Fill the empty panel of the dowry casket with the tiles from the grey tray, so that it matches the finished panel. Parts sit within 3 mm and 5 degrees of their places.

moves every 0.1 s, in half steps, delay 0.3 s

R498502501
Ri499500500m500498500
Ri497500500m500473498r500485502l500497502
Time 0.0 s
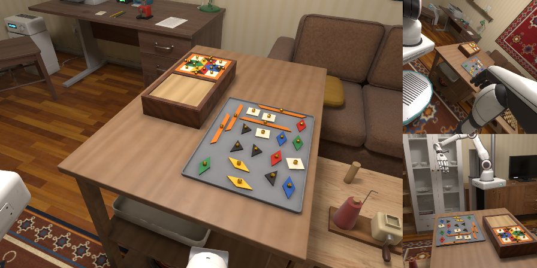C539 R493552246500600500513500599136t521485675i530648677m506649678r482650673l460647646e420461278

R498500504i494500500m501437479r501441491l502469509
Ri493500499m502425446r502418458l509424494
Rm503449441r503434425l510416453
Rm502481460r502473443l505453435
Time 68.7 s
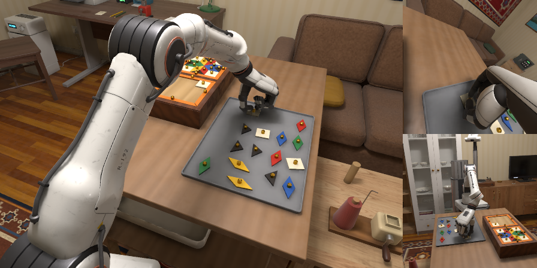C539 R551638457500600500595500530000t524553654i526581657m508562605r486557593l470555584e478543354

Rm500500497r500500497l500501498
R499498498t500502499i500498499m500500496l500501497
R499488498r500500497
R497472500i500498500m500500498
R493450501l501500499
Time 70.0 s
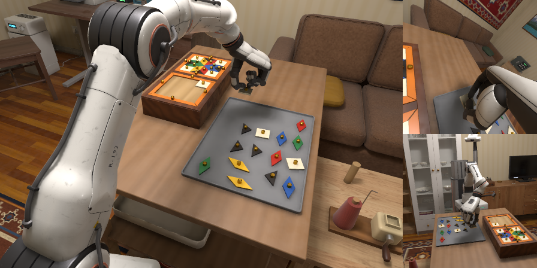C539 R540616461500600501595500530000t524552654i526579657m509562600r486557589l470556581e472537351

R399494538500500500500
R400502537
R400504537
R403506537
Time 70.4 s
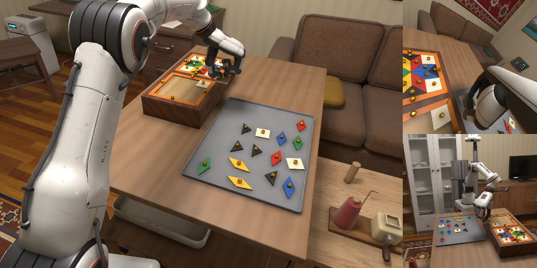C539 R519611469500600500595500530000t524552654i526579657m509562600r486557589l470556581e464538354

R405508536
R414512531
R430514525500502500500
R449512520
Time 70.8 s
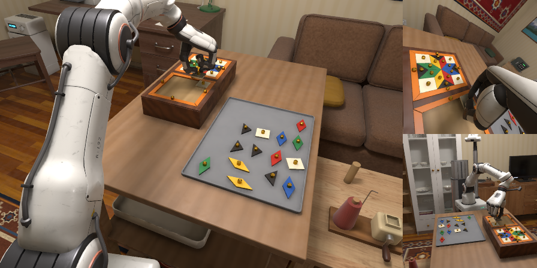C539 R497611477501600500595499530000t524552654i526579657m509562600r486557589l470556581e456542359

R466510513
R481508505
R493506501
R500504497t501501500i501498498r500501499
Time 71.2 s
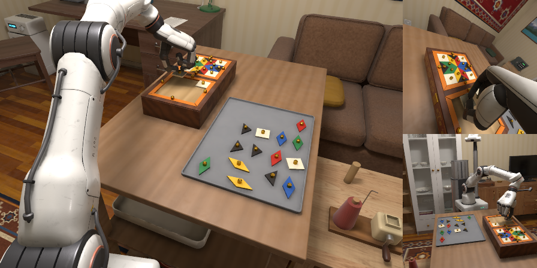C539 R481614483501600500596499529000t524552654i526579657m509562600r486557589l470556581e449549365

hold
hold
hold
hold
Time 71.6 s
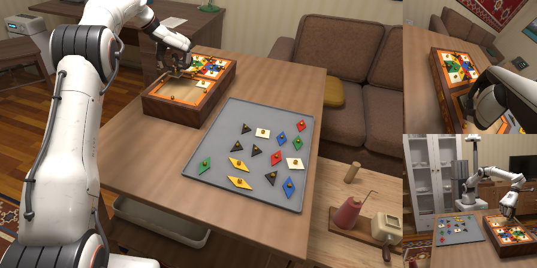C539 R478615484501600500596499529000t524552655i526579657m509562600r486558589l470556580e448550366

hold
R503502497
hold
hold
R500500497
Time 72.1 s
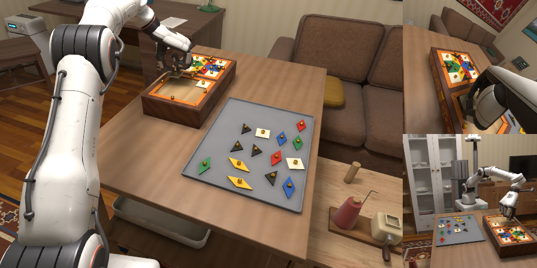C539 R478615484501600500596499529000t524552655i527578656m509562600r486558589l470556580e448550366

hold
R503504497500502503500
R506510498499506508500
R506516498499506511500
R503518497
R500516497t500503499i499499500
